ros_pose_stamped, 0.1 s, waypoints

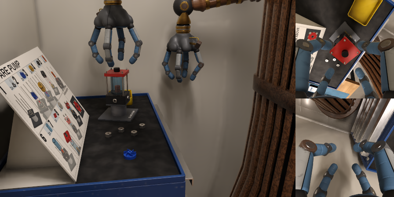R 203 -331 104, 0 0 -100, 89 -45 0, 66, tips 0 -43 179, 42 0 179, 0 42 179, -42 0 179. L 480 -180 214, 0 0 -100, -31 -95 0, 94, tips 0 57 179, 56 0 179, 0 -57 179, -56 0 179. Base. Camera 490 804 382, -11 -94 -31, -99 13 -2
right_pose: {position: {x: 0.2026, y: -0.3313, z: 0.1038}, orientation: {x: -0.852, y: -0.524, z: 0.001, w: 0.000}}
right_gripper: {position: 0.0656}
right_thumb: {thumb_x: 0.0000, thumb_y: -0.0428, thumb_z: 0.1790}
right_index: {index_x: 0.0425, index_y: 0.0000, index_z: 0.1788}
right_middle: {middle_x: 0.0000, middle_y: 0.0424, middle_z: 0.1788}
right_ring: {ring_x: -0.0424, ring_y: 0.0000, ring_z: 0.1788}
left_pose: {position: {x: 0.4797, y: -0.1801, z: 0.2142}, orientation: {x: 0.987, y: -0.159, z: -0.002, w: 0.000}}
left_gripper: {position: 0.0940}
left_thumb: {thumb_x: 0.0000, thumb_y: 0.0566, thumb_z: 0.1791}
left_index: {index_x: 0.0565, index_y: -0.0002, index_z: 0.1791}
left_middle: {middle_x: -0.0003, middle_y: -0.0570, middle_z: 0.1788}
left_ring: {ring_x: -0.0565, ring_y: 0.0002, ring_z: 0.1789}
base: {forward: 0.0000, left: 0.0000, turn_left: 0.000}

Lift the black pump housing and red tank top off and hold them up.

right_pose: {position: {x: 0.2025, y: -0.3319, z: 0.1034}, orientation: {x: -0.854, y: -0.520, z: -0.001, w: -0.003}}
right_gripper: {position: 0.0659}
right_index: {index_x: 0.0431, index_y: 0.0000, index_z: 0.1794}
right_middle: {middle_x: 0.0000, middle_y: 0.0431, middle_z: 0.1794}
right_ring: {ring_x: -0.0431, ring_y: 0.0000, ring_z: 0.1794}
left_pose: {position: {x: 0.4806, y: -0.1814, z: 0.2148}, orientation: {x: 0.987, y: -0.162, z: 0.001, w: 0.000}}
left_gripper: {position: 0.0943}
left_thumb: {thumb_x: 0.0000, thumb_y: 0.0572, thumb_z: 0.1791}
left_index: {index_x: 0.0564, index_y: -0.0002, index_z: 0.1790}
left_middle: {middle_x: -0.0003, middle_y: -0.0571, middle_z: 0.1787}
left_ring: {ring_x: -0.0566, ring_y: 0.0002, ring_z: 0.1789}
base: {forward: 0.0000, left: 0.0005, turn_left: 0.001}
